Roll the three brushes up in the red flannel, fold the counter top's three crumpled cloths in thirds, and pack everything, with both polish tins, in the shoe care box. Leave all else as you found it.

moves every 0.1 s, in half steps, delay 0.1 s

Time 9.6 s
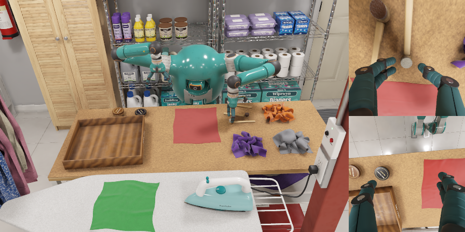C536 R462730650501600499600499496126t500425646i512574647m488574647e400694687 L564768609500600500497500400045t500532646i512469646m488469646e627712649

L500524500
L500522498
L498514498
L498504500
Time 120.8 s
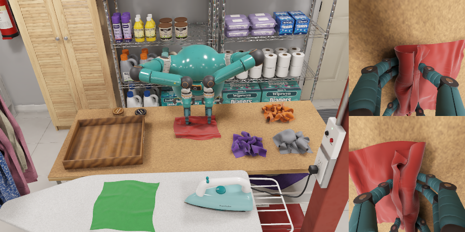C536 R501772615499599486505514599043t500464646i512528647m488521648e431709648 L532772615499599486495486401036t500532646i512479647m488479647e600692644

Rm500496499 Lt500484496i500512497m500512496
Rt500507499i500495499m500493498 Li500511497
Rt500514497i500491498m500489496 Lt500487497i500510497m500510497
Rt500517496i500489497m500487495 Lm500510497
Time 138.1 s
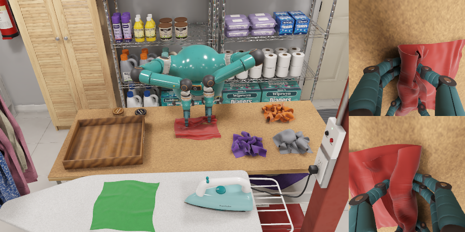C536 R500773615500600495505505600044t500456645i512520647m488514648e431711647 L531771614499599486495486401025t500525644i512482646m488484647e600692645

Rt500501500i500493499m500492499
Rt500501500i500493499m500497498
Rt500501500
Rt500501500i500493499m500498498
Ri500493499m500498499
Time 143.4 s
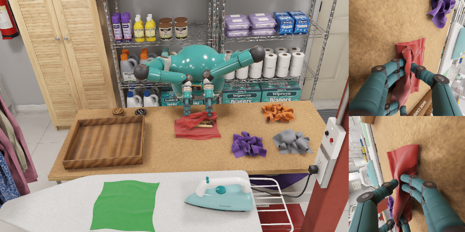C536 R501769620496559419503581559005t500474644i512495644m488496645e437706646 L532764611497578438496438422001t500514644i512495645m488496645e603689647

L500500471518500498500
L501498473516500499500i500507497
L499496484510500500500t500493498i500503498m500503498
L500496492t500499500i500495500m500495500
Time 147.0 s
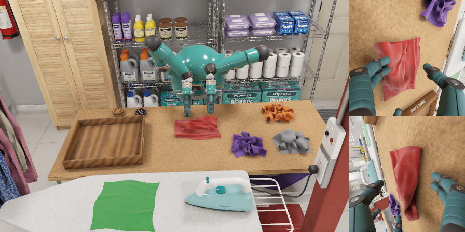C536 R501764623495560420503580560101t500441645i512559646m488560646e456670664 L533752607495587451493450414069t500544645i512458647m488457647e608688650

R498494502509506494500e474504501 L498496488505512493500
R500482502512512487500i500508498e451510500 L496496480510524490500
R500474498511514485500i500504499m500500501e445514501 L495496477512528489500
R499474496511514485500i500494501m500494502e449516500 L495496477512528487500
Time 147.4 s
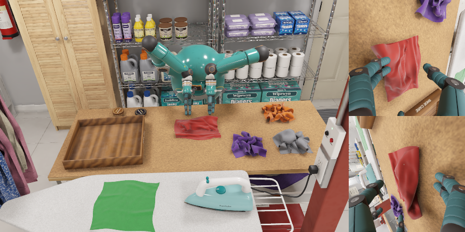C536 R501760624494567426516574566108t500441645i512567645m488566645e448672665 L532751603494590458474458413069t500544645i512458647m488457647e607690649

R499474494511516485500i500492502m500492502e453518498 L493496477512528487500
R499476494512516487500i500492501e458522494 L494498479512530487500
R499478494512516487500i500495501e462524494 L494500479512530487500
R499480494511514485500e464524495 L492498479512528487500
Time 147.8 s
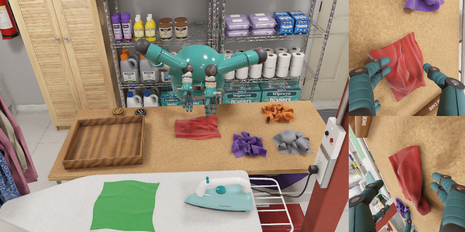C536 R501755623493573432529566569101t500441645i512559646m488559647e439676664 L531751599494594466454468417069t500544645i512458647m488457647e604692646

R499482494511514485500m500499500e468526492 L492498479512528487500
R499484494511516485500e473528489 L492500481512528487500
R499490494511516485500e477528488 L492500481512528487500
R499492494511516485500e479528488 L490500482512528489500
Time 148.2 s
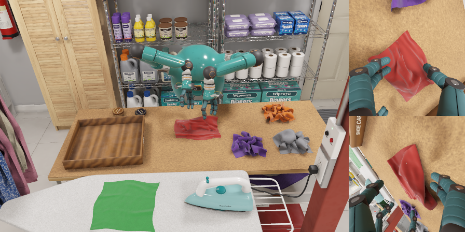C536 R501752622495580440544556570100t500441645i512558647m488558647e433682662 L529751595498597476435480427069t500544645i512458647m488457647e597694643

R499494494509520486500e487530484 L488500482511528494500
R501498494505522487500e494528483 L488502482507526496500
R505498493503524487500e500524482 L488506482507526496500
R507498492503526485500 L486506481507526496500
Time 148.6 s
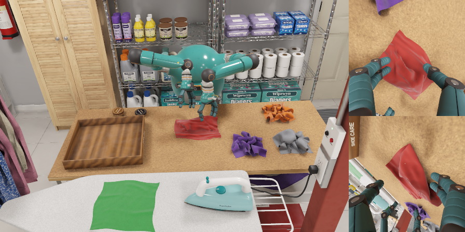C536 R501751621494583445561547564100t500441645i512558647m488558647e431688659 L526751591497599484421488440069t500544645i512458647m488457647e591697640

R506498491505524485500 L482508481507526496500
R506498491505524485500 L482512481508526498500
R509498492505524485500 L482514481508526498500
R510498490503524485500 L482514483507524496500
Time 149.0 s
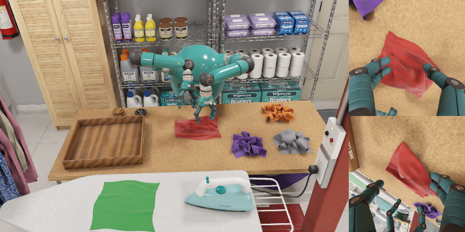C536 R503751619494586449577536553100t500441645i512558647m488558647e432689657 L522753587497599491410493457069t500544645i512458647m488457647e584701638

R512498489503524487500 L480514484507524496500
R512500489505526487500 L479514486508526498500
R512500487505526485500 L481516486508526498500
R511500485505524485500 L483518487507526496500
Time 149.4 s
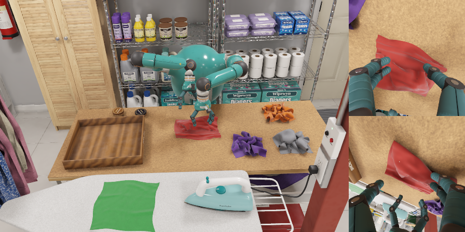C536 R505751617494588454589526538100t500441645i512558647m488558647e435690655 L518757584497600497403497474069t500544645i512458647m488457647e574706636

R511498485503524485500 L485518489505526497500
R511498485503524485500 L488518492505526497500
R513500483505524485500e511500496 L491518494507524496500
R512502481505524487500 L491518496508522498500
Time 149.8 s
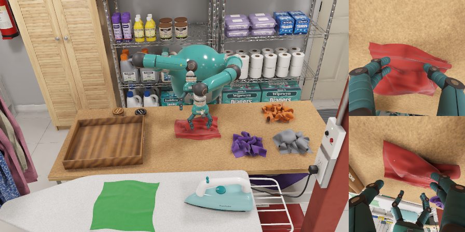C536 R508750613496591458597513519100t500441645i512558647m488558647e437691654 L515761582500600504400500496069t500544645i512458647m488457647e565711636

R510504478506524489500 L494518499504518499500
R511510473506522491500 L496518499500512500500
R511516465506520491500 L498522498500508500500
R512520459506520491500 L498524500500506500500
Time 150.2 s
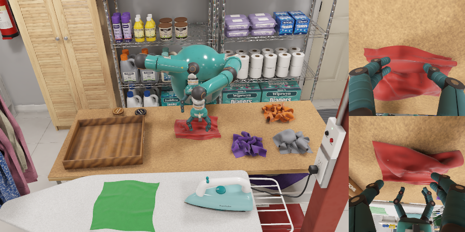C536 R510752607496593463600506505100t500441645i512558647m488558647e440693651 L514765582501600505400500504069t500544645i512458647m488457647e562714636

R511524455506522491500 L498524500500506500500
R512522459505520493500 L500522500500506500500
R507514476503510495500 L500514500500504500500
L500504500500502500500
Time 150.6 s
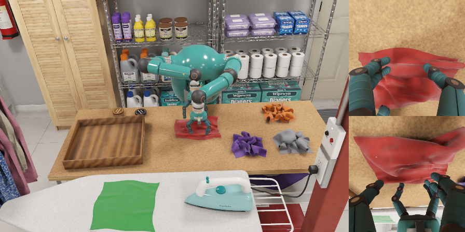C536 R513757599497594467600500492100t500441645i512558647m488558647e445697647 L514769582501600505400501508069t500544645i512458647m488457647e563716635

hold
hold
hold
R498516492500500498500 L500506498
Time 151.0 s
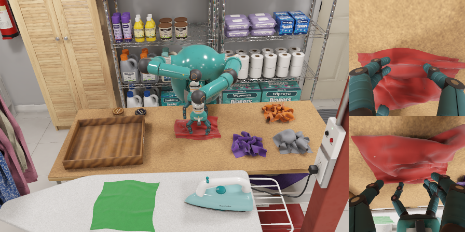C536 R512757599497594467600500492100t500441645i512558647m488558647e445697647 L514769582501600505400501508069t500544645i512458647m488457647e563716635

R499530484 L500512498498500500500
R496534482500502498500e501514494 L500514498
R499530486499500496500e499510496 L502512498498500500500
R498528490 L500510500
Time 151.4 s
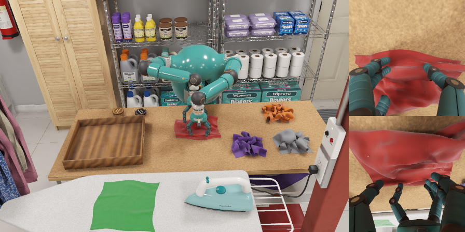C536 R512764596499594467600498492100t500441645i512558647m488558647e444700646 L514772582501600504400500508069t500544645i512458647m488457647e564717635

R499528494500500498500 L500508500
R500526498500500498500 L502508500498500500500
R500524500 L502508500
R500522500 L500506500
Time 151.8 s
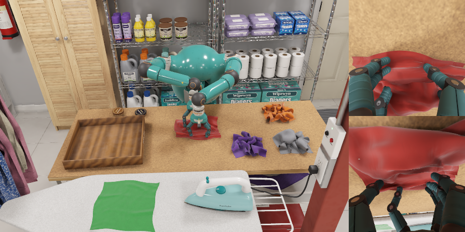C536 R512769595500594467600497492100t500441645i512558647m488558647e444703645 L514774582500600503400500508069t500544645i512458647m488457647e565717635

R500522500 L498506500498500500500
R500520500
R500518500
R500514500
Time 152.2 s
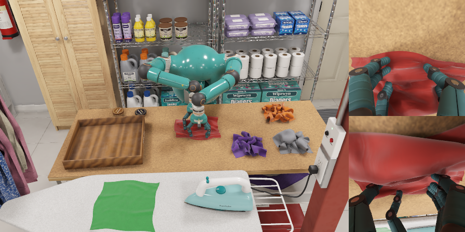C536 R512773595500594467600497492100t500441645i512558647m488558647e444706644 L514774582500600502400500508069t500544645i512457647m488457647e566717634

hold
hold
L500504500
hold
R499500506
